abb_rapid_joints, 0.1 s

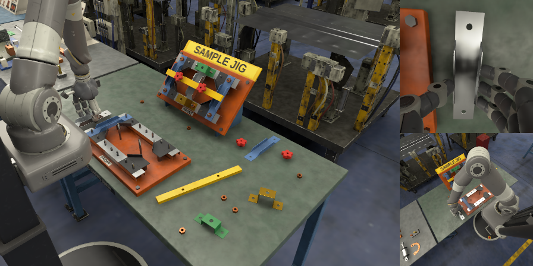R joints -30 35 20 124 -33 27 -25, 353 334 44, 1 3 -100, 2 100 3, 36, tips 0 -31 175, 30 29 177, 0 28 178, -30 28 178. Torso joints 838. Base. Camera -128 -809 812, 57 56 -60, 71 -71 1
MoveAbsJ [-30.2,34.9,20.0,123.7,-33.1,27.3,-25.2], vmax, fine, tool0;
g_MoveTo 36.3;
Set_thumb [0.0,-31.3,175.4];
Set_index [30.3,28.6,177.4];
Set_middle [0.0,28.2,177.6];
Set_ring [-30.3,27.8,177.6];
Set_torso [838.5];
Set_base [0.0,0.0,0.0];

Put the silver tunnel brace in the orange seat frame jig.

MoveAbsJ [-23.7,29.0,23.9,127.2,-31.0,30.4,-31.1], vmax, fine, tool0;
g_MoveTo 21.5;
Set_thumb [0.0,-8.6,167.2];
Set_index [30.3,15.7,174.4];
Set_middle [0.0,15.3,174.7];
Set_ring [-30.3,13.9,174.6];
Set_base [0.1,0.0,0.0];
